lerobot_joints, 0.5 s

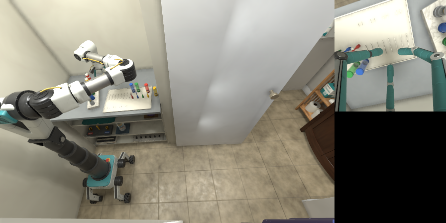R joints 82 58 -84 123 86 -92 19, 494 -239 218, 0 0 -100, 71 71 0, 37, tips 0 -25 199, 21 13 199, -22 13 199. Torso joints 478. Base. Camera -408 -776 998, 59 6 -81, -2 -100 -9
{"j1.pos": 82.3, "j2.pos": 58.2, "j3.pos": -83.5, "j4.pos": 122.9, "j5.pos": 86.4, "j6.pos": -92.1, "j7.pos": 19.4, "grip.pos": 21, "thumb_x.pos": 0.0, "thumb_y.pos": -24.6, "thumb_z.pos": 199.2, "index_x.pos": 21.3, "index_y.pos": 12.9, "index_z.pos": 199.0, "middle_x.pos": -21.6, "middle_y.pos": 12.6, "middle_z.pos": 199.2, "t1.pos": 477.9, "forward.pos": 0.0, "left.pos": 0.0, "turn_left.pos": 0.0}

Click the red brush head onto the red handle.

{"j1.pos": 75.9, "j2.pos": 69.8, "j3.pos": -87.3, "j4.pos": 117.4, "j5.pos": 80.5, "j6.pos": -83.0, "j7.pos": 26.0, "grip.pos": 21, "thumb_x.pos": 0.0, "thumb_y.pos": -24.7, "thumb_z.pos": 199.3, "index_x.pos": 21.5, "index_y.pos": 13.1, "index_z.pos": 198.9, "middle_x.pos": -22.1, "middle_y.pos": 12.8, "middle_z.pos": 199.1, "t1.pos": 477.3, "forward.pos": 0.0, "left.pos": 0.1, "turn_left.pos": 0.0}
